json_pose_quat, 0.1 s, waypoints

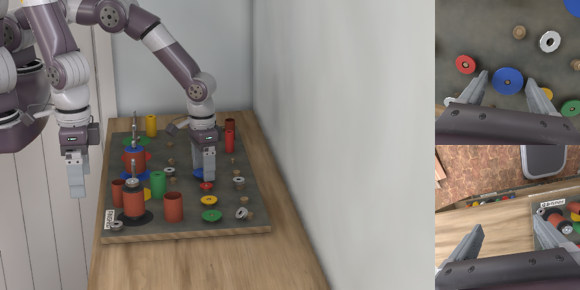R 262 -400 205, 0 0 -100, 0 100 0, 94. L 529 -39 40, 0 0 -100, -26 96 0, 71. Base. Camera 428 -1650 798, 8 92 -39, 100 -10 -2
{"right": {"position": [0.262, -0.400, 0.205], "rotation": [0.001, 0.000, -1.000, -0.001], "gripper": 0.094}, "left": {"position": [0.529, -0.039, 0.040], "rotation": [0.001, -0.133, 0.991, -0.001], "gripper": 0.071}, "base": [0.000, 0.000, 0.000]}

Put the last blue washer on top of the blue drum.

{"right": {"position": [0.261, -0.400, 0.204], "rotation": [0.001, 0.000, -1.000, 0.000]}, "left": {"position": [0.529, -0.039, 0.039], "rotation": [0.000, -0.132, 0.991, 0.001], "gripper": 0.050}, "base": [0.000, 0.000, -0.001]}
